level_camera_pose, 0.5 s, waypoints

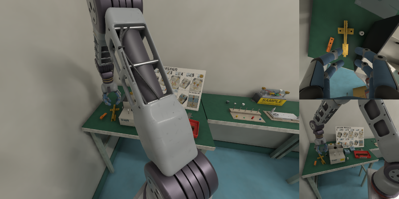R -241 464 597, 0 100 0, 97 0 24, 29, tips 18 -23 146, 18 22 146, -18 22 146, -18 -22 146. Base. Head -50 37. Camera 1388, 0 60 80, 100 0 0
R440616399500600500597500524029t500500500i500500500m500500500r500500500 B500500500 E500500

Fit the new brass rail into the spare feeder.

R435635400499600500599501516030i500501500m500501500
